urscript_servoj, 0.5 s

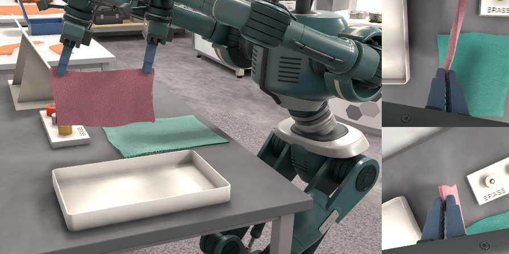R joints 112 28 -96 66 -92 92 62, 619 -223 1032, 31 -15 -94, -43 -90 0, 5. L joints 111 -7 -82 73 98 -94 56, 431 -133 1030, 19 -9 -98, -43 -90 0, 4. Torso joints 283. Base. Camera 1066 916 1316, -56 -76 -34, -81 59 1
servoj([1.9546, 0.4949, -1.6824, 1.1552, -1.6077, 1.6122, 1.0776]) # right
rq_move(243) # right
servoj([1.9341, -0.1156, -1.4300, 1.2704, 1.7121, -1.6446, 0.9766]) # left
rq_move(246) # left
set_torso([0.283])
set_base([0.000, 0.000, 0.0000])

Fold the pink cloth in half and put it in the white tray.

servoj([1.9552, 0.5003, -1.6843, 1.1639, -1.6139, 1.6077, 1.0806]) # right
rq_move(239) # right
servoj([1.9357, -0.1216, -1.4314, 1.2644, 1.7126, -1.6473, 0.9800]) # left
rq_move(254) # left
set_base([-0.002, 0.046, 0.1904])
